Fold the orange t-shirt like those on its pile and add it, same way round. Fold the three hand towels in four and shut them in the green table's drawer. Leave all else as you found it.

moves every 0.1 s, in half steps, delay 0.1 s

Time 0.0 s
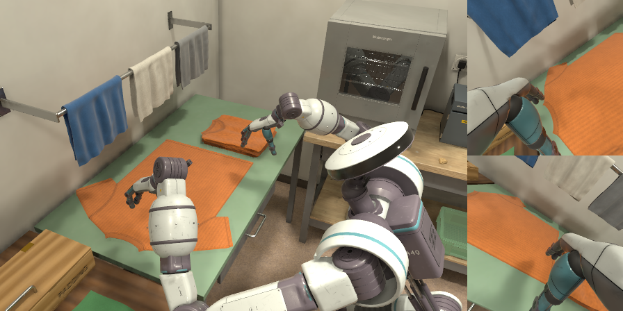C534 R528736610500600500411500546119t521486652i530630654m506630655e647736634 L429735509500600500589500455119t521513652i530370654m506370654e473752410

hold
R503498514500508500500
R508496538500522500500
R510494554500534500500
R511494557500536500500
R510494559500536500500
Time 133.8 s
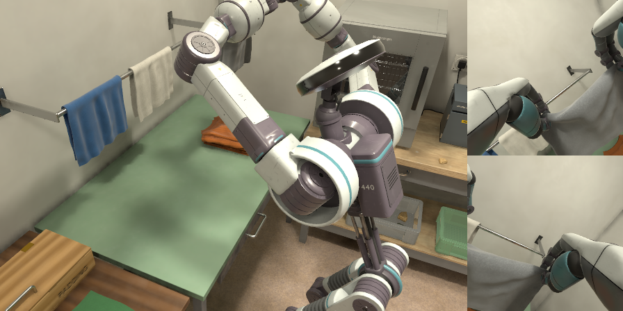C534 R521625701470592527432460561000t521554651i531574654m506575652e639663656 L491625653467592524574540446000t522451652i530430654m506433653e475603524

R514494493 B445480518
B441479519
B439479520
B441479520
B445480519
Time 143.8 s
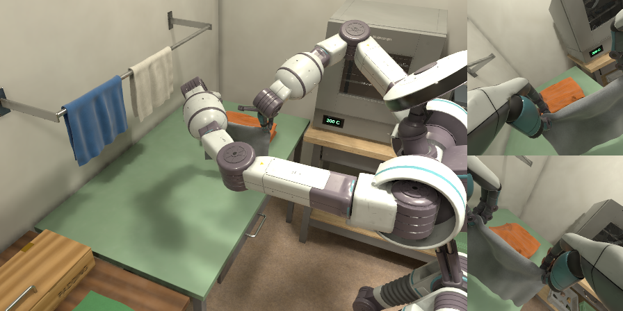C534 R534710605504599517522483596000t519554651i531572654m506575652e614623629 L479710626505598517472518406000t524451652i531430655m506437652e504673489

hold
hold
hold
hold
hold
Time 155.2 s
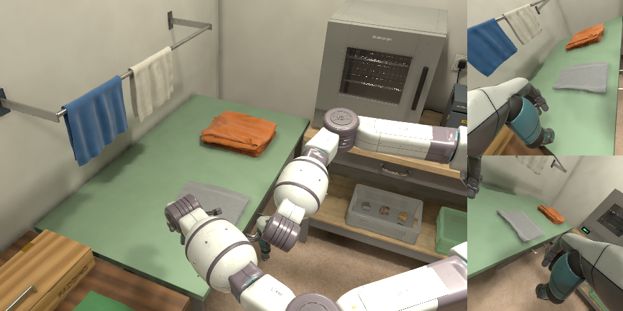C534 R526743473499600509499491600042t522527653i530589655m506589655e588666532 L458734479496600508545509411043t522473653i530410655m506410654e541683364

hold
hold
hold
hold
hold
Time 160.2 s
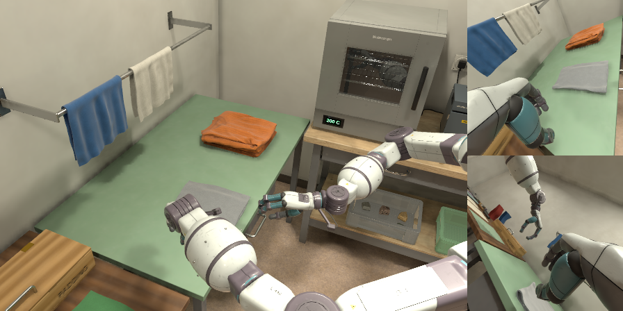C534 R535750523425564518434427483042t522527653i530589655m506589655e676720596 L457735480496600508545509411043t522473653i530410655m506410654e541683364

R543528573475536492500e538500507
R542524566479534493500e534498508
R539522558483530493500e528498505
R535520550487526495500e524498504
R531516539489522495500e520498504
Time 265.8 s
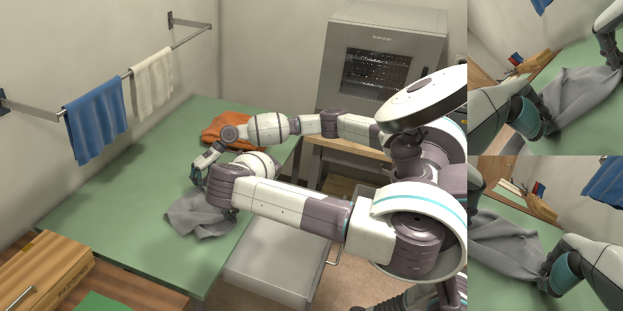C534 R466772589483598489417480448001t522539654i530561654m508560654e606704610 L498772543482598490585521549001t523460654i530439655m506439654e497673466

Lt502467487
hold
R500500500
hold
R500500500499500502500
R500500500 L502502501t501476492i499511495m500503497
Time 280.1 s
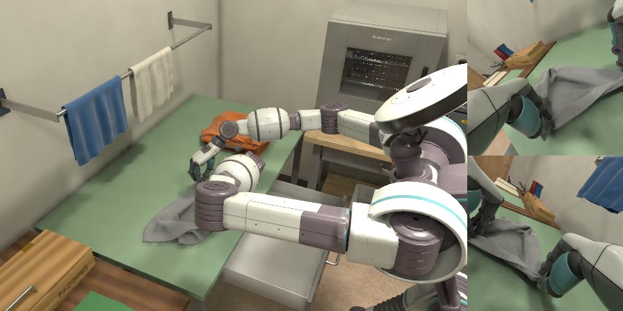C534 R465764589484598491415481451001t522539654i530561654m508560654e606700611 L487768539495600498589505546000t519454653i530437655m506438654e489676449

R487416499502510494500e491450511 L491414492497508507500
R486406498504510495500e491446511 L491404490494508508500
R491400501503508499500e497450512 L497398492494508508500
R501398503499506502500e510456513 L501396492494506508500
R511398509498506506500e522460514 L510396496494506508500e507410505
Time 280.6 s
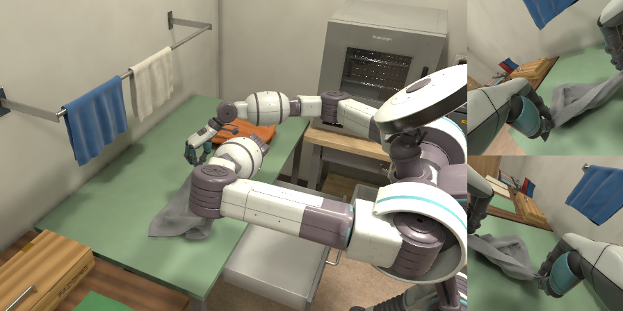C534 R462743588486599494411484457001t521539654i530561654m508560654e604687614 L485746537489599496591512540000t519454653i530437655m506438654e487661446

R518398510497504507500e529466514 L517398501493504510500e519388517
R521400511496502509500e532470516 L523398503493502510500e534372523
R521400511496502509500e533472514 L523398501493502510500e535384519
R519402510496502509500e529472513 L523398501494502508500e540384517
R518398510495502511500e530470511 L522398500494502508500e545390512
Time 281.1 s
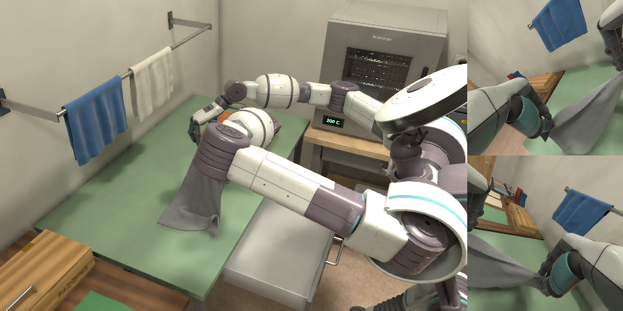C534 R467714590478597491411476461001t521539654i530561654m508560654e612678618 L489716537478597492590523536000t520454653i530437655m506438654e493633449

R525404513493500510500e534474512 L527400503493502510500e556386517
R532404518495500511500 L534402506493502510500e556402517
R543408522496500509500 L543404512493502510500e555418519
R544410523496500509500i498479490 L548408516493502510500e568412524
R540422524496500509500 L546420515494502508500e567422526
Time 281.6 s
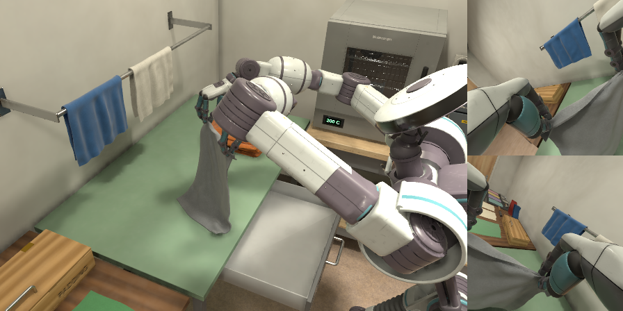C534 R475688593469594487413467463001t521539654i531562655m508560654e621671621 L497689539469594489588533534000t520454653i530437655m506438654e506606453

R536432522496500509500 L540430513495500507500e551444517
R529444519497500507500 L531446509495500507500
R520458515498500506500 L523458508
R512470512 L516470504497500503500
R509480510499500502500 L510480502
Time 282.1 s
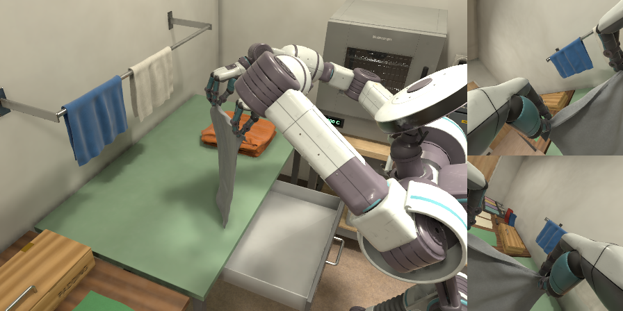C534 R483674595463592485415460464001t521539653i529562655m508560654e630667623 L505674543463592487586539532000t520454653i530437655m506438654e518593457

R505490509 L506490501497502501500
hold
hold
hold
hold
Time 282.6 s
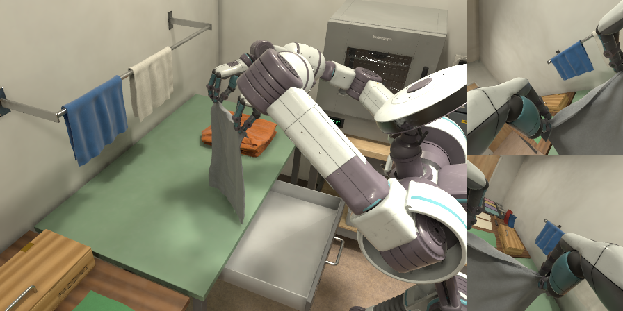C534 R484671596463591484416460465001t521539653i529562655m508560654e632667623 L506671543462591486586541531000t520454653i530437655m506438654e520591458

hold
hold
hold
hold
hold
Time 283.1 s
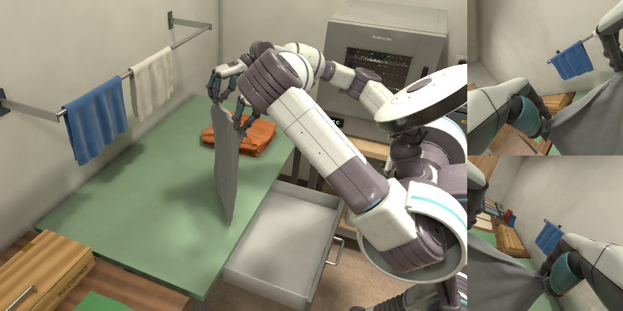C534 R484671596463591484416460465001t521539653i529562655m508560654e632667623 L506671543462591486586541531000t520454653i530437655m506438654e520591458

hold
hold
hold
hold
hold
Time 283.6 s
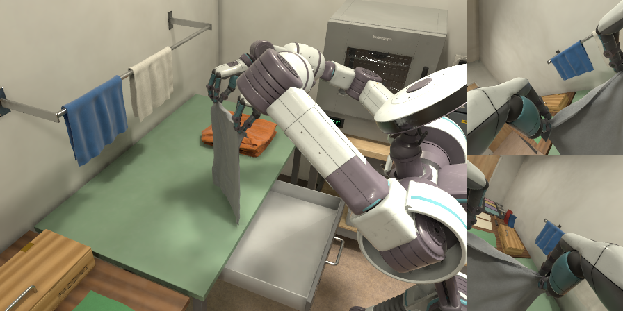C534 R484671596463591484416460465001t521539653i529562655m508560654e632667623 L506671543462591486586541531000t520454653i530437655m506438654e520591458

hold
hold
hold
hold
hold
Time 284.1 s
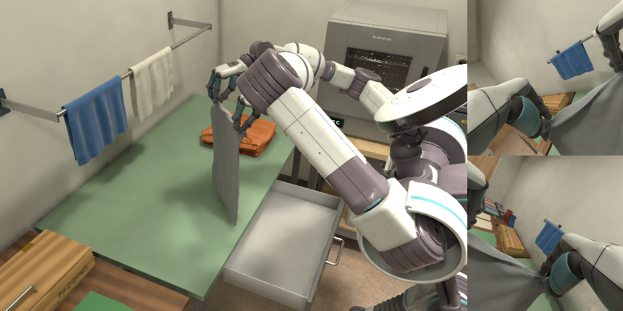C534 R484671596463591484416460465001t521539653i529562655m508560654e632667623 L506671543462591486586541531000t520454653i530437655m506438654e520591458

hold
hold
hold
hold
hold
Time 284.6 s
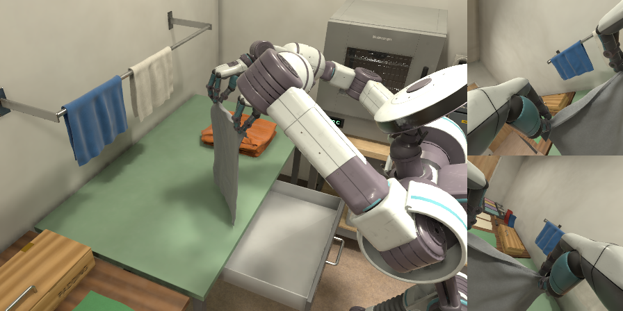C534 R484671596463591484416460465001t521539653i529562655m508560654e632667623 L506671543462591486586541531000t520454653i530437655m506438654e520591458

hold
hold
hold
hold
hold
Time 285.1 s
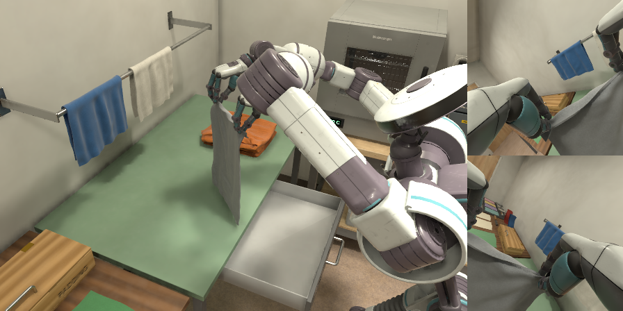C534 R484671596463591484416460465001t521539653i529562655m508560654e632667623 L506671543462591486586541531000t520454653i530437655m506438654e520591458

hold
hold
hold
hold
hold
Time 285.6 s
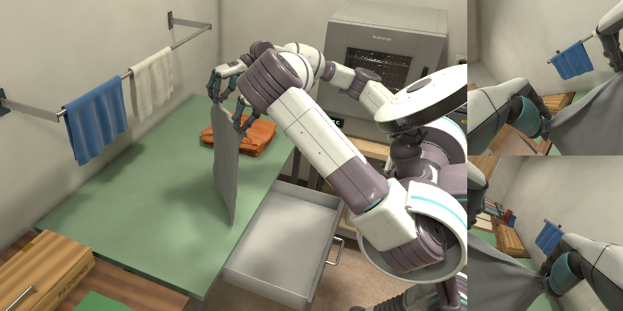C534 R484671596463591484416460465001t521539653i529562655m508560654e632667623 L506671543462591486586541531000t520454653i530437655m506438654e520591458

hold
hold
hold
hold
hold
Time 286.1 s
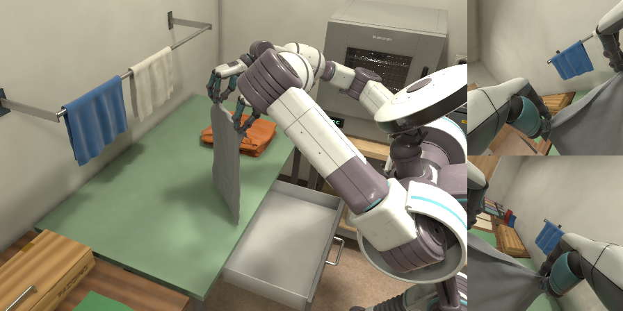C534 R484671596463591484416460465001t521539653i529562655m508560654e632667623 L506671543462591486586541531000t520454653i530437655m506438654e520591458

hold
hold
hold
hold
hold
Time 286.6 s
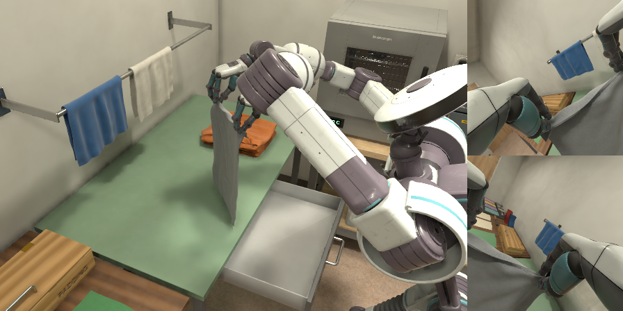C534 R484671596463591484416460465001t521539653i529562655m508560654e632667623 L506671543462591486586541531000t520454653i530437655m506438654e520591458

hold
R487510499503500499500 L489512495501500498500
R473520491503500497500 L475522492502500496500
R462528486502500494500 L462532486501500494500
R457532484502500494500 L455534483501500492500e473516476
R451538482504500495500 L451538482501500492500e472516473
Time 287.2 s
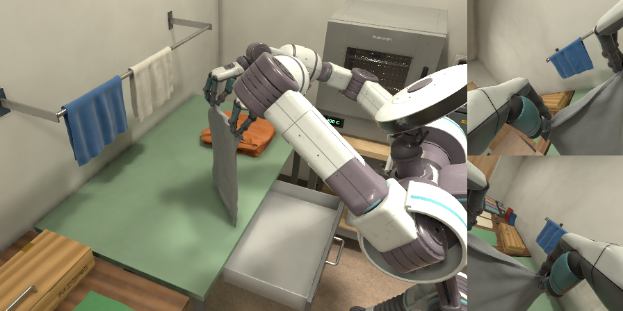C534 R480674594465592485415462464001t521539653i529562655m508560654e627667622 L502674542464592487587539532000t520454653i530437655m506438654e517593455

R448540478504500495500 L450540479503500493500
R446542479503500493500 L447544475503500493500
R440546477503500493500e442504484 L440546472503500493500
R435548474505500493500e434500481 L434552472503500493500
R432548471504500495500 L432552471503500493500
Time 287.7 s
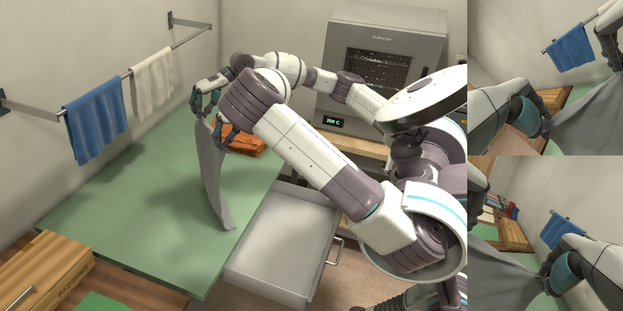C534 R468684589470595487413468463001t521539653i529562654m508560654e612669619 L490683537469595489589533533000t520454653i530437655m506438654e508599448

R432552471504500495500 L433556469503498493500
R431554473502500494500 L432554471503498493500e467534464
R433554474502500494500 L432558471502498494500e471532466
R433554474504500495500 L432558471502500494500e470538468
R437556473504500495500 L435562470502500494500e470540468
